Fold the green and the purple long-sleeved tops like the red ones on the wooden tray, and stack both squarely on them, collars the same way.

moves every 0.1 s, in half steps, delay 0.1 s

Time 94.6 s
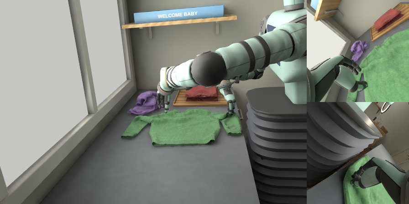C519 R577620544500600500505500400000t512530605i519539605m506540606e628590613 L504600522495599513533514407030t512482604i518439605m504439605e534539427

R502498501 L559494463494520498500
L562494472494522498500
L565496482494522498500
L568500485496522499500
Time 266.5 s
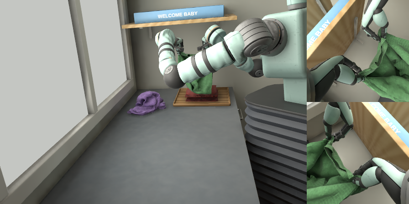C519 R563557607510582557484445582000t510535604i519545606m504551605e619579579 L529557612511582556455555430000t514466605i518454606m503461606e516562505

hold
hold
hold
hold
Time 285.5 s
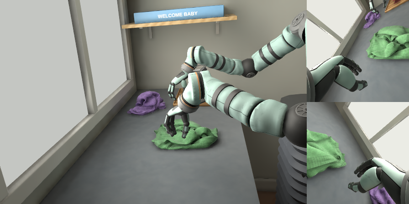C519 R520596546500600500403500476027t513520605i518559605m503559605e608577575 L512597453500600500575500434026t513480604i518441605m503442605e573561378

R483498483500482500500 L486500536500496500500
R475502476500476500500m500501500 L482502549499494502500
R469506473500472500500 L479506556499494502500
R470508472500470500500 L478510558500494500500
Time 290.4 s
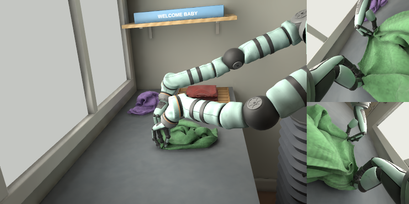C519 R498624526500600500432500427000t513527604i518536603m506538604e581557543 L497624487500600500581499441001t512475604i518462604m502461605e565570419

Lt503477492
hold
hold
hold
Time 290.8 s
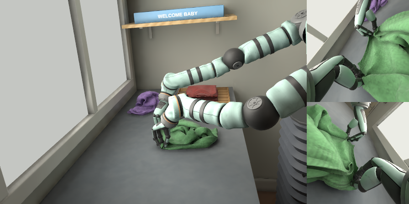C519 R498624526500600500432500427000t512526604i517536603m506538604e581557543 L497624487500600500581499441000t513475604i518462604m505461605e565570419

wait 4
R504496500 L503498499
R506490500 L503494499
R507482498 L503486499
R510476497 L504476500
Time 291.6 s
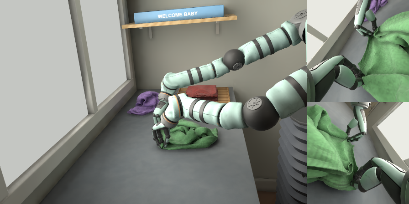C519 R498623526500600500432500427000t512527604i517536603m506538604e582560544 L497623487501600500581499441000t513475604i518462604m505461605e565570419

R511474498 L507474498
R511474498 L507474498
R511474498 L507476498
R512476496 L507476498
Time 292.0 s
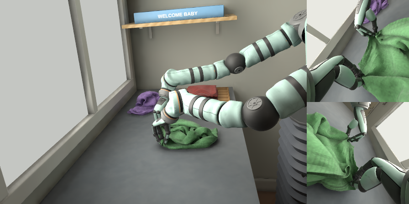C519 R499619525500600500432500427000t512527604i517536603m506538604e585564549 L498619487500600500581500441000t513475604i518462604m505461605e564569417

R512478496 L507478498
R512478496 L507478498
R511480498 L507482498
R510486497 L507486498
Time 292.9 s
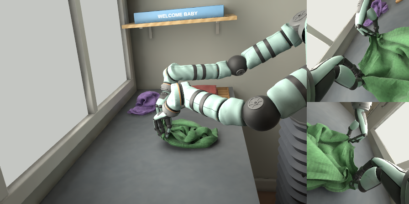C519 R501613525500600500432500427000t512527604i517536603m506538604e588567553 L499613487500600500581499441000t513474604i518462604m505461605e564568414

R504492500 L504492500
R507488498 L507488498501500503500
R513480499497502501500 L510482497
R518472498497504501500 L513474494503500503500
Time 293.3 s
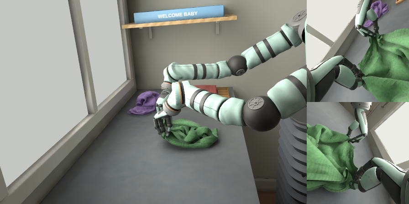C519 R502611524500600500432500427000t512527604i517536603m506538604e588567554 L500612487499600500581501441000t513474604i518462604m505461605e564568414

R520464497497504503500 L515466495503498503500
R526456495497504503500 L519460494502500505500
R530450494497504503500 L522452493504500506500
R531446492496506505500 L526448493504500506500
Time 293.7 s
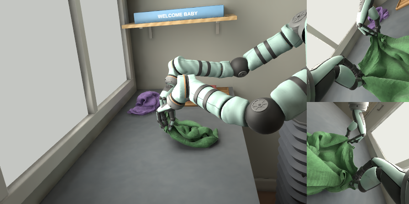C519 R506603524497600498429496429000t512527604i517536603m506538604e592571559 L503604486496600502581505441000t513474604i518462604m505461605e564568409

R532446495494506504500 L526446493504500506500
R532446495495504502500 L526448493505500504500
R533444493497504503500 L526448493505500504500
R533446493497504503500 L526448493502500505500
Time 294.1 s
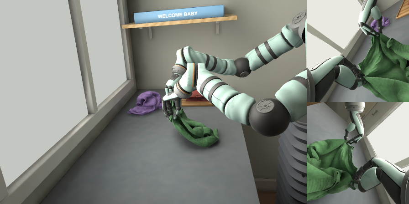C519 R513592522494600495427492433000t512527604i517536603m506538604e596572564 L508593484492599506581510442000t513474604i518462604m505461605e564566404

R533448493497504503500 L528448494502500505500
R534446496497504501500 L530448494503500503500e494482483
R534446494497504501500 L531448492503500503500
R534446494497502503500 L531446492503500503500
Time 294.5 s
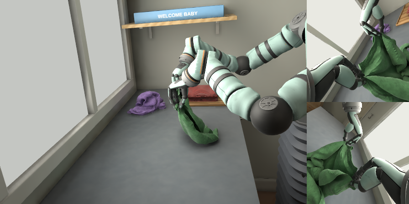C519 R520580521491599493424489435000t512527604i517536603m506538604e598572569 L514582483488599508580515442000t513474604i518462604m505461605e564563400

R535448492497502503500 L533446493503500503500
R537448493497502501500 L533448491503500503500
R537448493497502501500 L535448492503502503500
R537448493497502501500 L535448492503502503500
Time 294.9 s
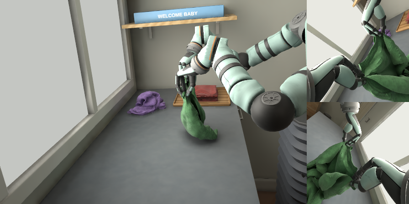C519 R527569520489599491424486437000t512527604i517536603m506538604e599568574 L521571481485598511580519442000t513474604i518462604m505461605e563560396

R535448492497502501500e495480513 L535448492503500503500
R534446494497504501500e494478511 L533448491503500503500
R534448494 L533446493501500503500
R533446493499502502500 L531444492501500503500
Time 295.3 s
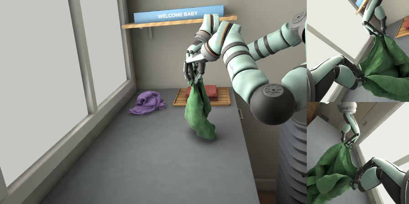C519 R535558518487599490422484439000t512527604i517536603m506538604e599564578 L528560480482597513579522443000t513474604i518462604m505461605e561554393

R532446495499504504500 L528446494503500503500
R530444494497504503500 L528444494
R528444494497504501500 L527442495501500503500
R526444495e488460508 L525444497501500503500
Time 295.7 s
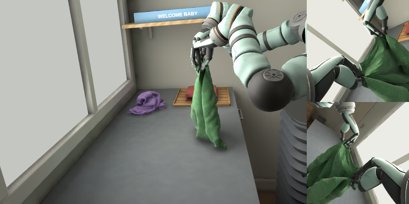C519 R541546517485598489421481442000t512527604i517536603m506538604e598556582 L534548479480597515578525443000t513474604i518462604m505461605e559546392

R526446495497502501500 L521446495
R521450495497504501500 L521450495502500501500
R516458497499504502500 L517458496
R514468497499502502500 L512468496501500503500
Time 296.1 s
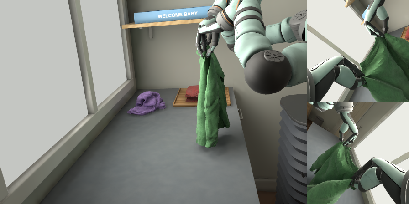C519 R546535516484598489419480444000t512527604i517536603m506538604e596546584 L538537478478596516578527443000t513474604i518462604m505461605e557536392

R510478497 L509478499
R507486498 L506486500
R504492500 L504490500
Le499508504
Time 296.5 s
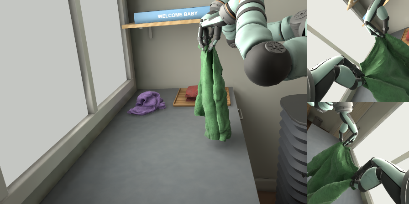C519 R547532516483598488419479445000t512527604i517536603m506538604e595541585 L540533478477596516578528444000t513474604i518462604m505461605e557531392

L503498499
hold
hold
hold
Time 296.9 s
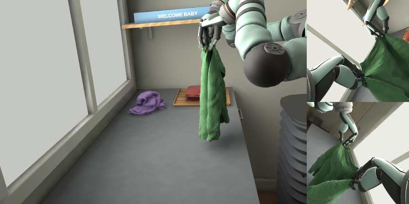C519 R547532516483598488419479445000t512527604i517536603m506538604e595541586 L540533478477596516578528444000t513474604i518462604m505461605e557532392

hold
hold
hold
hold
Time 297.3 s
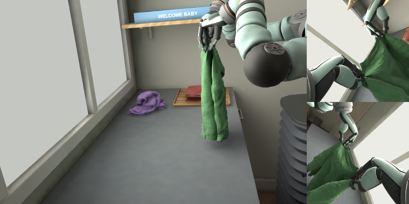C519 R547532516483598488419479445000t512527604i517536603m506538604e595541586 L540533478477596516578528444000t513474604i518462604m505461605e557532392

hold
L503496499
hold
hold
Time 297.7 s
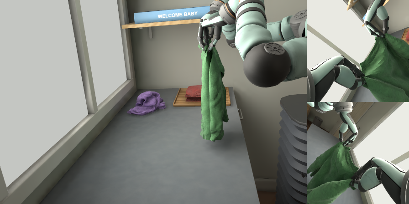C519 R547532516483598488419479445000t512527604i517536603m506538604e595541585 L540533478477596516578528444000t513474604i518462604m505461605e557532392

hold
hold
hold
hold
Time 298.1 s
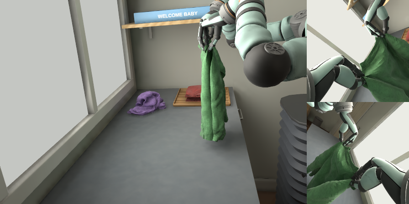C519 R547532516483598488419479445000t512527604i517536603m506538604e595541585 L540533478477596516578528444000t513474604i518462604m505461605e557532392

hold
hold
hold
hold
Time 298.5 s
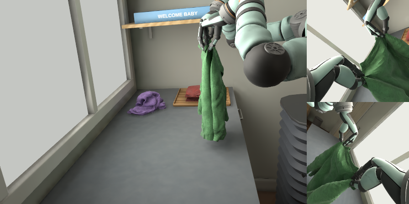C519 R547532516483598488419479445000t512527604i517536603m506538604e595541585 L540533478477596516578528444000t513474604i518462604m505461605e557532392

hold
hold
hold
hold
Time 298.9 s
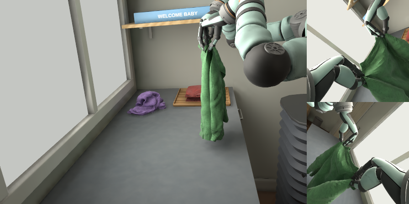C519 R547532516483598488419479445000t512527604i517536603m506538604e595541585 L540533478477596516578528444000t513474604i518462604m505461605e557532392

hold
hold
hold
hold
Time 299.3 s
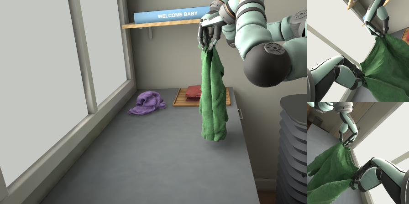C519 R547532516483598488419479445000t512527604i517536603m506538604e595541585 L540533478477596516578528444000t513474604i518462604m505461605e557532392

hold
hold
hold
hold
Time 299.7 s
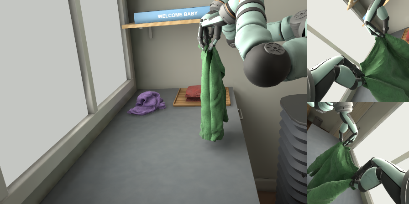C519 R547532516483598488419479445000t512527604i517536603m506538604e595541585 L540533478477596516578528444000t513474604i518462604m505461605e557532392

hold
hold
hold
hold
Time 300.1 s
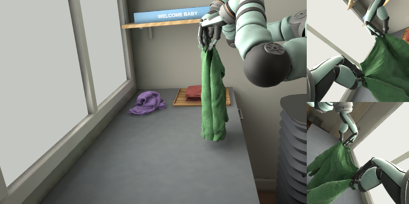C519 R547532516483598488419479445000t512527604i517536603m506538604e595541585 L540533478477596516578528444000t513474604i518462604m505461605e557532392

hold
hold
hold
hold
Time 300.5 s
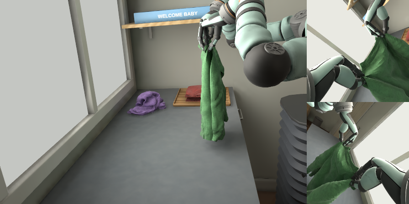C519 R547532516483598488419479445000t512527604i517536603m506538604e595541585 L540533478477596516578528444000t513474604i518462604m505461605e557532392

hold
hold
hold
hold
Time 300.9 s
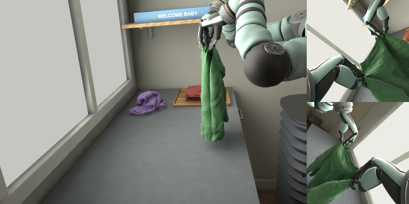C519 R547532516483598488419479445000t512527604i517536603m506538604e595541585 L540533478477596516578528444000t513474604i518462604m505461605e557532392

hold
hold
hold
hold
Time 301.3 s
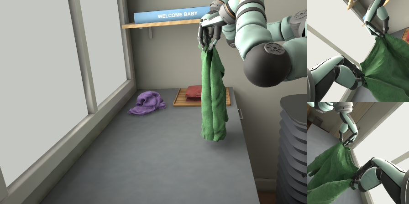C519 R547532516483598488419479445000t512527604i517536603m506538604e595541585 L540533478477596516578528444000t513474604i518462604m505461605e557532392

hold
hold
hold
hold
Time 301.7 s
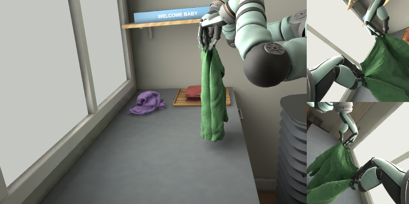C519 R547532516483598488419479445000t512527604i517536603m506538604e595541585 L540533478477596516578528444000t513474604i518462604m505461605e557532392

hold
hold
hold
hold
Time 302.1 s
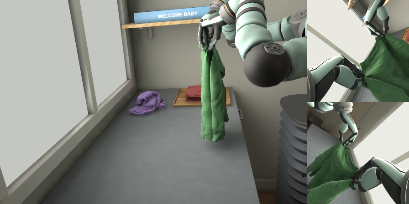C519 R547532516483598488419479445000t512527604i517536603m506538604e595541585 L540533478477596516578528444000t513474604i518462604m505461605e557532392

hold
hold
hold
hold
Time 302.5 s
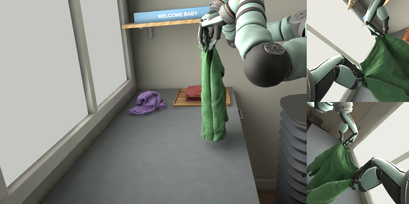C519 R547532516483598488419479445000t512527604i517536603m506538604e595541585 L540533478477596516578528444000t513474604i518462604m505461605e557532392

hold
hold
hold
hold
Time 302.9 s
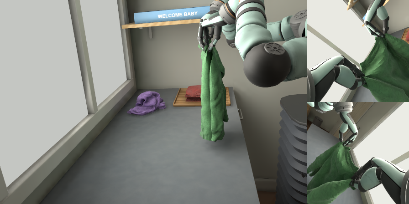C519 R547532516483598488419479445000t512527604i517536603m506538604e595541585 L540533478477596516578528444000t513474604i518462604m505461605e557532392

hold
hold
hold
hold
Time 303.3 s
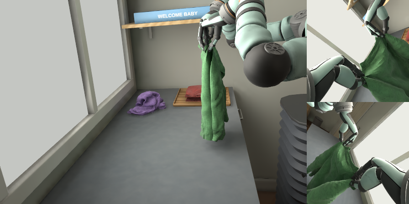C519 R547532516483598488419479445000t512527604i517536603m506538604e595541585 L540533478477596516578528444000t513474604i518462604m505461605e557532392

R504496491500502500500 L504496489499500497500
R506498479501504498500 L507498477497502497500
R510498461503504497500e478486479 L510498463496502494500
R517500451505504493500e472480472 L516500453495504492500
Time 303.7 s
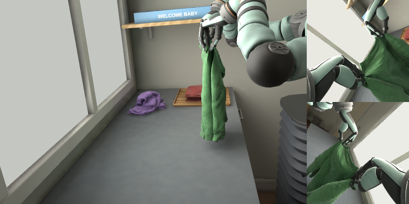C519 R548532513484598489418481446000t512527604i517537603m506538604e594540585 L540533474480597515578525442000t513474604i518462604m505461605e558532390

R521502450505504493500 L520502452495504492500
R523502455505504493500 L523502457493504491500
R528504466503504493500 L527502469491504490500
R532506478504504491500 L531504480491506490500
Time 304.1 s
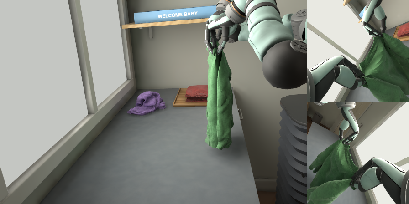C519 R552533503489599494415487448000t512527604i517537603m506538604e589534579 L545534464487599511578517439000t513474604i518462604m505461605e562530381

R536506484504504491500 L535506486491506490500
R540508485505502491500 L539508487491506490500
R544510487505502491500 L543510488491506490500e505490491
R543512488504504491500 L543512488492506488500e504494495
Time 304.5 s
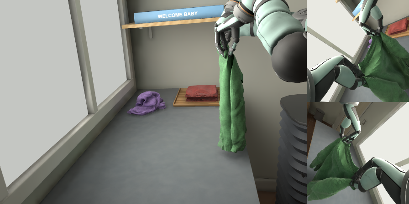C519 R560536499495600498414495450000t512527604i517537603m506538604e588527578 L553537461494600505576508435000t513474604i518462604m505461605e565526377

R535510492503502493500 L535510492493506491500
R526504495502500494500 L525506497494504493500
R513500499 L513502499497502497500
hold
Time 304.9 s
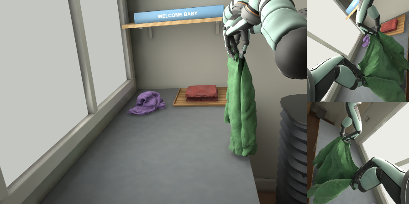C519 R567538497500600500413500451000t512527604i517537603m506538604e588522578 L559539459500600500573500432000t513474604i518462604m505461605e566524375

hold
hold
hold
hold
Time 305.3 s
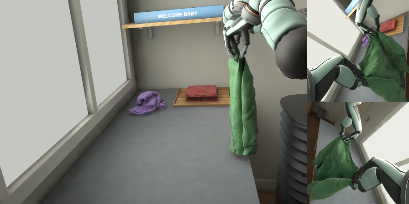C519 R567538497500600500413500451000t512527604i517537603m506538604e588522578 L559539459500600500573500432000t513474604i518462604m505461605e566524375

hold
hold
hold
hold
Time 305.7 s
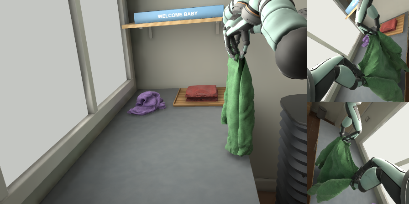C519 R567538497500600500413500451000t512527604i517537603m506538604e588522578 L559539459500600500573500432000t513474604i518462604m505461605e566524375

hold
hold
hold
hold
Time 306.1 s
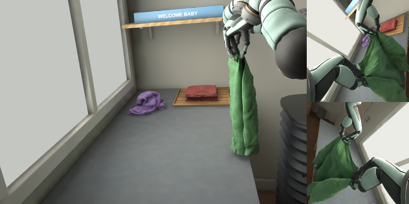C519 R567538497500600500413500451000t512527604i517537603m506538604e588522578 L559539459500600500573500432000t513474604i518462604m505461605e566524375

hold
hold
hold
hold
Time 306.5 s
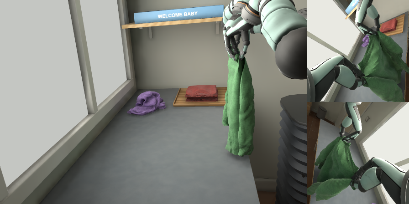C519 R567538497500600500413500451000t512527604i517537603m506538604e588522578 L559539459500600500573500432000t513474604i518462604m505461605e566524375

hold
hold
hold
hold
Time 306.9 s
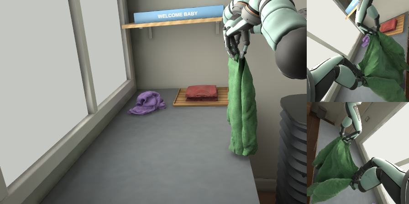C519 R567538497500600500413500451000t512527604i517537603m506538604e588522578 L559539459500600500573500432000t513474604i518462604m505461605e566524375

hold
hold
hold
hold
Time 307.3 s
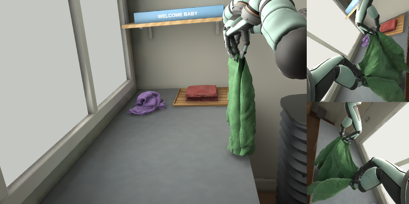C519 R567538497500600500413500451000t512527604i517537603m506538604e588522578 L559539459500600500573500432000t513474604i518462604m505461605e566524375

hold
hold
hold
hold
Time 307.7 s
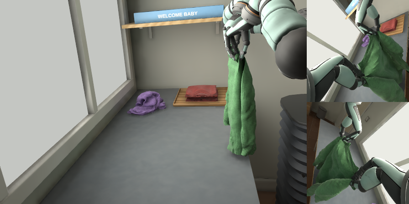C519 R567538497500600500413500451000t512527604i517537603m506538604e588522578 L559539459500600500573500432000t513474604i518462604m505461605e566524375

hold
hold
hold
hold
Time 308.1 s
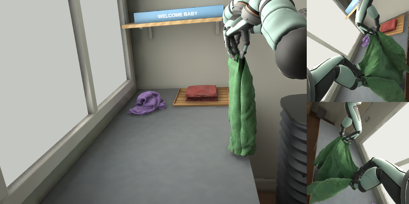C519 R567538497500600500413500451000t512527604i517537603m506538604e588522578 L559539459500600500573500432000t513474604i518462604m505461605e566524375

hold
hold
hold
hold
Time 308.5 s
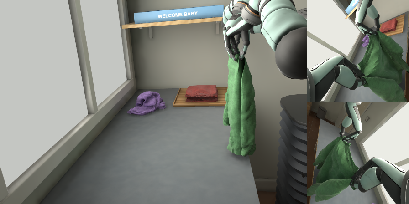C519 R567538497500600500413500451000t512527604i517537603m506538604e588522578 L559539459500600500573500432000t513474604i518462604m505461605e566524375

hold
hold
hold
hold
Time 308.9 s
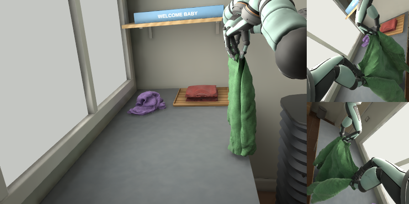C519 R567538497500600500413500451000t512527604i517537603m506538604e588522578 L559539459500600500573500432000t513474604i518462604m505461605e566524375

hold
R502500501 L501498503
R500502500 L499502502
R495506502e498516495 L495506502
